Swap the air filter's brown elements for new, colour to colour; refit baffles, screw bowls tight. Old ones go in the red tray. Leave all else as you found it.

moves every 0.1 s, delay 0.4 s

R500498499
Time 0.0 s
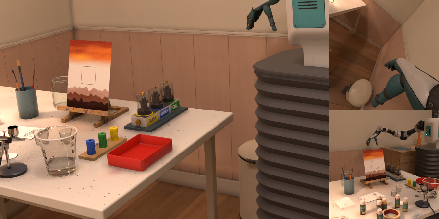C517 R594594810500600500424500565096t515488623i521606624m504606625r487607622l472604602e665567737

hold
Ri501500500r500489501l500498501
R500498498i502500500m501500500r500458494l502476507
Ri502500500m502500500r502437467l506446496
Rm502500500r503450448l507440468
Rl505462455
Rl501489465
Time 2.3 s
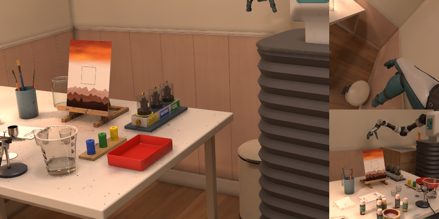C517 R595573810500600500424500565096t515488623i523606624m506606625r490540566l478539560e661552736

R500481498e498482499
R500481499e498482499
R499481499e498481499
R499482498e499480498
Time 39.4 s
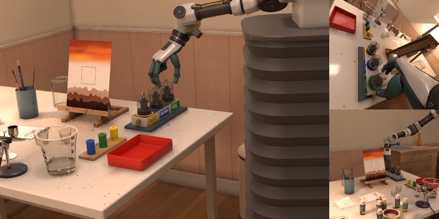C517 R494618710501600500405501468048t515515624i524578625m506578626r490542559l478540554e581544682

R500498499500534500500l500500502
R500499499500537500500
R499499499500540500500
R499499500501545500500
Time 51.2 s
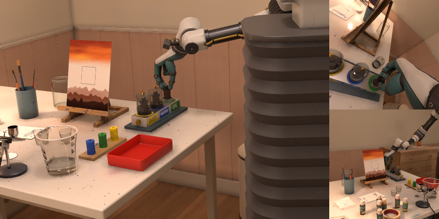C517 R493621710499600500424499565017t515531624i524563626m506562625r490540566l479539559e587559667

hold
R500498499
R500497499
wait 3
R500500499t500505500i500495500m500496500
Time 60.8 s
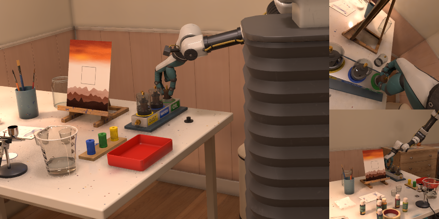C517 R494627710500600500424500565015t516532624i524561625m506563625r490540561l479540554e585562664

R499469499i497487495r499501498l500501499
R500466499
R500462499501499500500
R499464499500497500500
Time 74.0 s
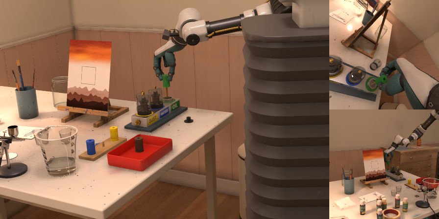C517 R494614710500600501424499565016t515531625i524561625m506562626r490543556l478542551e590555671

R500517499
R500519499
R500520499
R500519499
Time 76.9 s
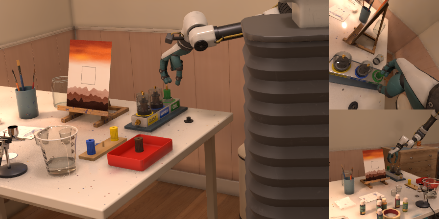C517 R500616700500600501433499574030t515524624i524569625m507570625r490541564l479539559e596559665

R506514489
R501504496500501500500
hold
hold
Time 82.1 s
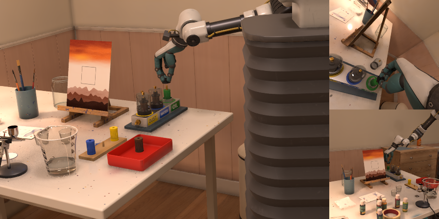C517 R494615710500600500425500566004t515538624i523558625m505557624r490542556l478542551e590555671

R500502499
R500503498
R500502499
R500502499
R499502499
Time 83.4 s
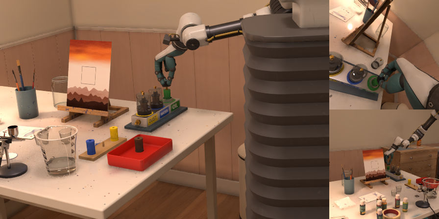C517 R494618710500600500424499566004t515538624i523558625m505557624r490542556l478542551e589557669

R501507498
R501508498
R501508499t504514495
R501508499
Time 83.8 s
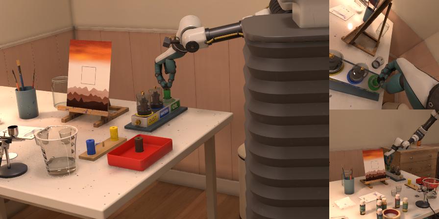C517 R494620710500600500424500566005t513537624i524556624m507558625r490543556l478542551e588558668

R501510499
R502511499
R499500500500500500500
hold
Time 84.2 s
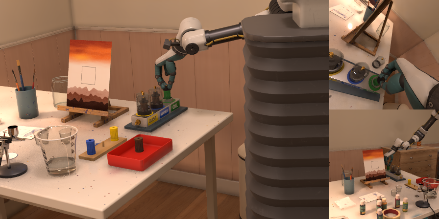C517 R494621710499600501424499565005t513536624i523556624m507557624r490543556l478542551e587559667

R498500500
hold
hold
R499500499
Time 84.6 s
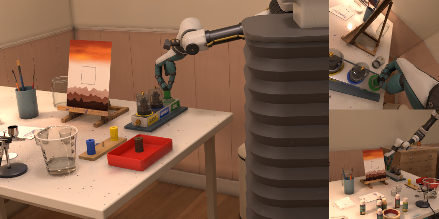C517 R494621710499600501424498565005t513536624i523556624m507556624r490543556l478542551e587559667

R499499499
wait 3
Rt502515495i499496499m499495498
R499499499500499499500t501507498i500498499m500498499
R499500499499498498500t500499500i500501500m500501500
R499500500499500499500t500497500i500502500m501502500
R499498499t500496500i500505500m500505500
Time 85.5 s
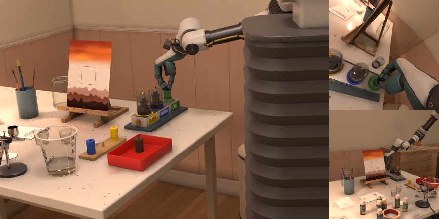C517 R493621710499600501424499565005t513536624i523555624m507556624r490543556l478542551e588559667

R500491499t501489500i501514501m500513501r500499502l500499502
R499483500t502477500i500527501m500526501r500497504l500499503
R496481501500496500500i500523501r500498506l501498506
R491484504500492499500t501487500r500500504l500499504
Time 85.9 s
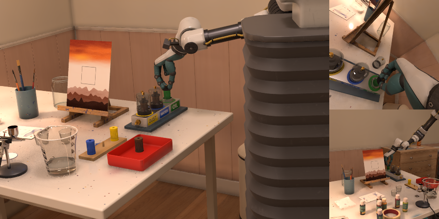C517 R493621710500600500424500565009t513533624i523556624m507558624r490543556l478542551e587559667

R480491509500489500500i500504500r500500503l500500503
R470498514500488500500r500500502l500500502
R463505517500488500500r500500502
R462509518500488500500r500500502
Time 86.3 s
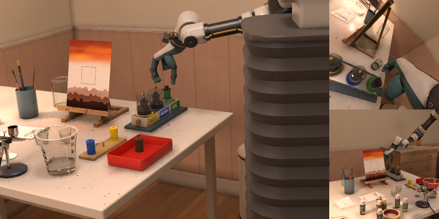C517 R492616711500600500422500562056t515512624i523582625m507583625r490540561l479540555e588556670

R467512515500488500500r500500502l500500501
R475511511501489500500
R487506505501493500500
Rl501499501
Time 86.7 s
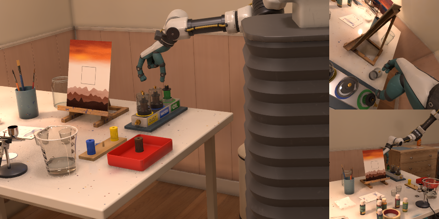C517 R478617719501600499411501545060t515509624i523584625m507585625r490541564l478540558e568557669

hold
hold
hold
hold
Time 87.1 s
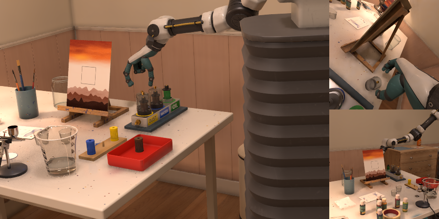C517 R470621723501600499407501536060t515509624i523584625m507585625r490541566l478540559e555555667

R501498499
hold
R502497499
hold
hold
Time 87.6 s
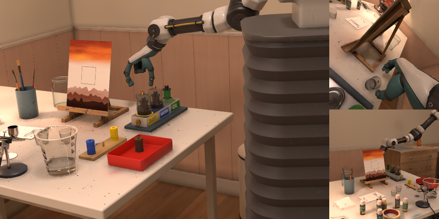C517 R471621723501600500407501536060t515509624i523584625m507585625r490541566l479539560e556555667

hold
R501506498500500501500
R502514498
R501517497
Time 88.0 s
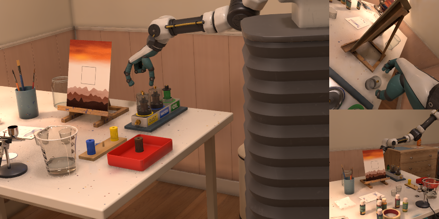C517 R471621723501600500407501536060t515509624i523584625m507585625r490541566l479539560e556555667

R500516498
R501514499
R501510499
R501504498
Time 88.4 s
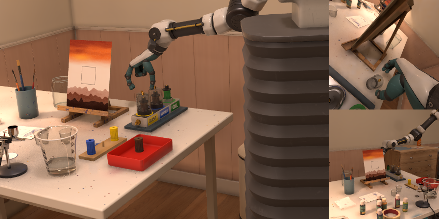C517 R471626722500600500407500536060t515509624i523584625m507585625r490541566l479539560e554555666

hold
hold
hold
hold
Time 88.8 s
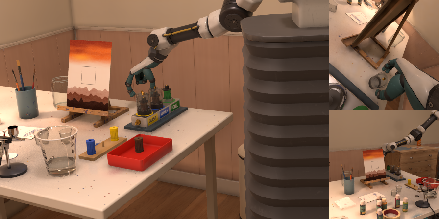C517 R471631722500600500407500536060t515509624i523584625m507585625r490541566l479539560e550555664

hold
R502498499
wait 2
R501497498
hold
Rt500512500i500488500m499488500
hold
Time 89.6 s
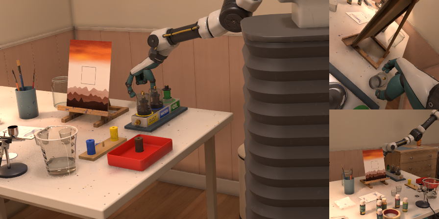C517 R472631723500600500407500536060t515509624i523584625m507585625r490541566l479539560e550555664

Rt500511500i500488500m500488500
Rt501500500i500500499m500501500
Rt501508499i500498499m500499499r500500498l500500498
Rt502516497i499494499m500495498r500500497
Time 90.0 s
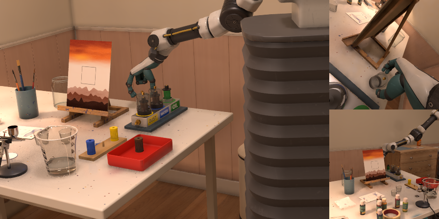C517 R472631722500600500407500536048t515515624i524578626m506578625r490541566l479539560e550555664

Rt501518496i499491499m500492497l501500497
Rt501519496i499488498m500489497r500500497
Rt501519496i499487498m500488497r500500497l501501497
Rr500500497
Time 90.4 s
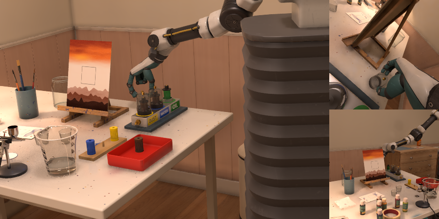C517 R472631722500600500407500536042t515519624i524575625m506575625r490541565l479539559e550555664

Rm500490498r500500497l500500498
Ri498489498r500500497l500500498
hold
R501493499500496500500
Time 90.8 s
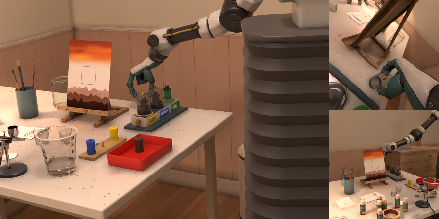C517 R472631722500600500407500536039t515519624i524574626m506574625r490541561l479540555e550555664

R501484499500490500500r499501498l500501499
R503474498501485500500
R506465496500483500500
R511460494500483500500r500501499l500501499
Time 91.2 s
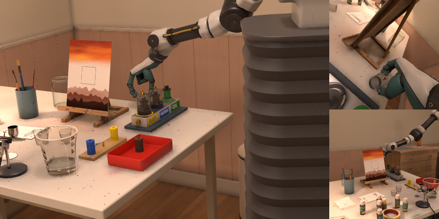C517 R472631722500600500406500534040t515519624i524574626m506574625r491540558l479540553e551555665

R516459492500483500500
R523461488499483500500
R527464486499483500500
R531468484499483500500
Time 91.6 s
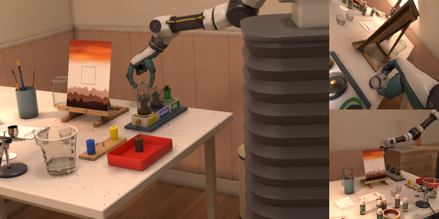C517 R474618721500600501401500511040t515519624i524574626m506574625r490541557l478541552e559552672

R532474483499483500500
R529483484499483500500
R522492487499483500500
R514501492499483500500
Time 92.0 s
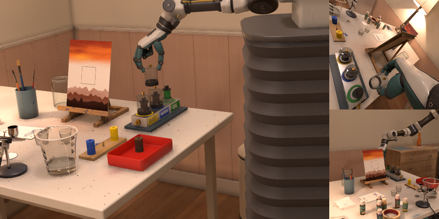C517 R482605717500600501401500489040t515519624i524574626m506574625r490542556l478541551e573545681

R507508497500483499500
R502509498500487500500
R500504498499494500500
hold
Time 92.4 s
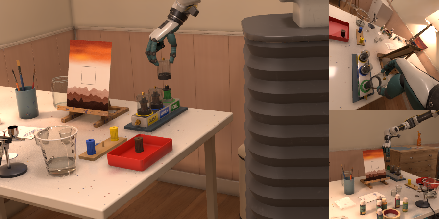C517 R493600711500600501407500464040t515519624i524574626m506574625r490542556l478541551e585528691

hold
hold
R500508500501494500500
R499517501501488500500
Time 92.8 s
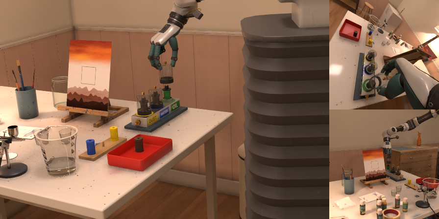C517 R494603710500600500413500451040t515519624i524574626m506574625r490542556l478541551e582533689

R499521499500486500500
R500521499500485499500
R500519499500485499500
R500517498501485500500
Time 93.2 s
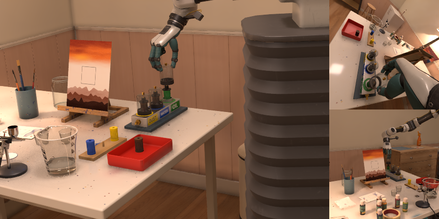C517 R494606710500600500416500446040t515519624i524574626m506574625r490542556l478541551e581535688

R500513498501485500500
R501508498500486500500
R501502498500492500500
hold
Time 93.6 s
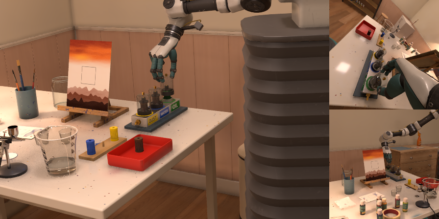C517 R494616711500600500432500427040t515519624i524574626m506574625r490542556l478541551e565545680

hold
R502499500501515500500
R502499501501530500500
R502499500501536500500
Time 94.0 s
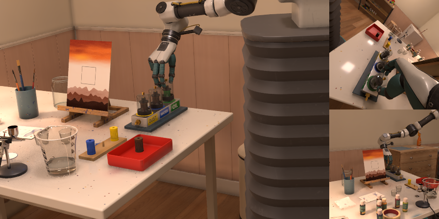C517 R493618710500600500442500419040t515519624i524574626m506574625r490542556l478541551e557544678

R502499500500537500500
R502500500500536500500
R502500500500535500500
R502499499500534500500
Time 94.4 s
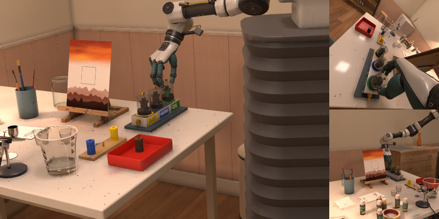C517 R494618711501600501422501437040t515520624i524574626m506574625r490542556l478541551e566546679

R502499499501533500500
R502500499501532501500
R502499499500532501500
R502499498500532500500
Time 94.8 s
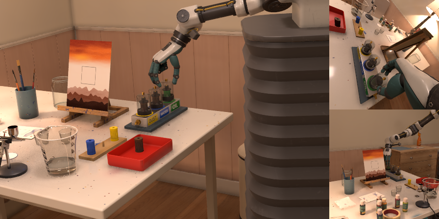C517 R494618711501600500401501483040t515520624i524574626m507574625r490542556l478541551e583545681

R501499498500534500500
R501499498500539500500
R502499499500545500500
R501500499501549500500
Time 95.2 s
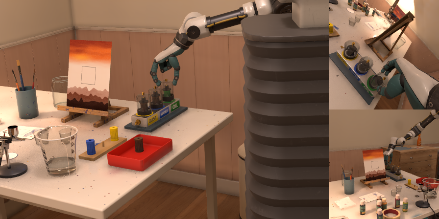C517 R494618711500600500406500535040t515520624i524574626m507574626r490542556l478541551e590551676

R501500498501551500500
R501499498501552500500
R501499499500551500500
R501499499500551500500
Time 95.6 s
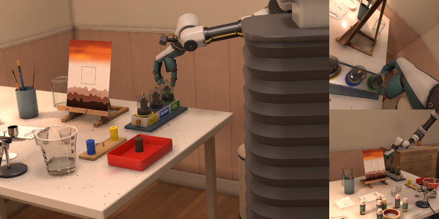C517 R494618710500600499437500578040t516520624i524574626m507574626r490542556l478541551e587558668

R501499499500551499500
R501499499500550499500
R501499499500549499500
R501499498501534499500
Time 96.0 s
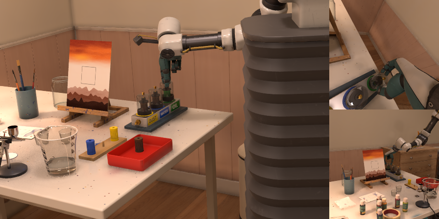C517 R494619710499600500508500600040t516519624i524574626m507574625r490542556l478541551e570567655

hold
R502499499500502500500t503520496r500501499
R502499499
Rt502517496i498491498m500492497r500501500
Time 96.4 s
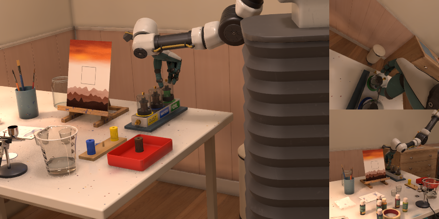C517 R494619710500600500571500570040t515519624i524574626m507574626r490542556l478541551e547562650

Rt500507499i499496499m500497499
R501498499500498500500t499500500i500501500m500501500r500499500
R501498499500495500500t499498500i500503500m500503500
R501498499500490500500t499496500i500504500m500504500
